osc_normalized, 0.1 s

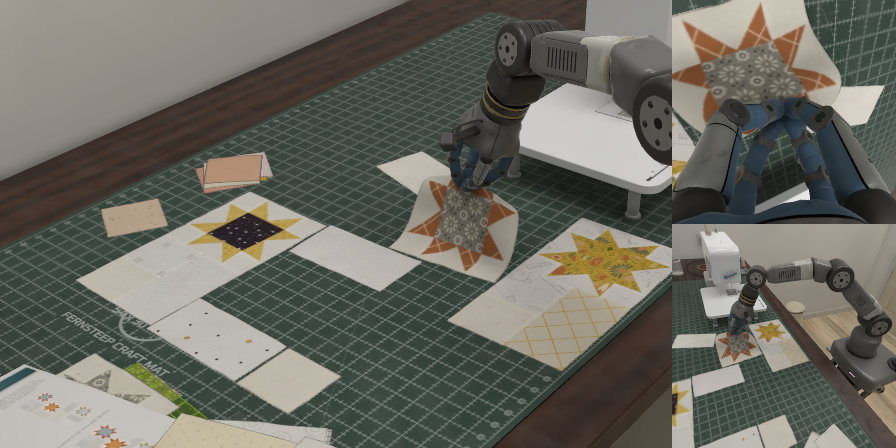R 563 -173 94, 40 -1 -91, 56 -79 26, 3, tips 0 -9 123, 8 0 125, 0 8 124, -8 0 123. Camera -225 898 807, 60 -62 -50, -74 -67 -5

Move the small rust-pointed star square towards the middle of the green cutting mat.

[-0.012, -0.094, -0.076, -0.005, 0.000, -0.007, 1.00, 0.000, 0.000, 0.000, 0.000, 0.000, 0.000, 0.000, 0.000, 0.000, 0.000, 0.000, 0.000]
